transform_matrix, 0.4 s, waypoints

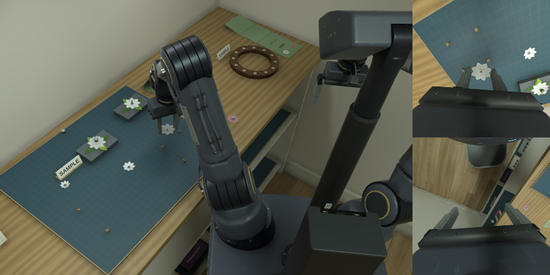R 367 -89 1110, 0 0 -100, 0 100 0, 110. L 359 396 941, 0 0 -100, -51 86 0, 44. Base. Camera -599 264 1930, 69 1 -73, 8 -99 6
right matrix: -1.000 0.000 -0.002 0.367 0.000 1.000 -0.001 -0.089 0.002 -0.001 -1.000 1.110; gripper: 0.110
left matrix: -0.861 -0.508 -0.003 0.359 -0.508 0.861 -0.003 0.396 0.004 -0.001 -1.000 0.941; gripper: 0.044
base: 0.000 0.000 0.000

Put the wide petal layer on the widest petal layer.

right matrix: -1.000 0.000 -0.001 0.367 0.000 1.000 0.000 -0.089 0.001 0.000 -1.000 1.110
left matrix: -0.957 -0.289 0.002 0.471 -0.289 0.957 0.000 0.503 -0.002 0.000 -1.000 0.939; gripper: 0.041
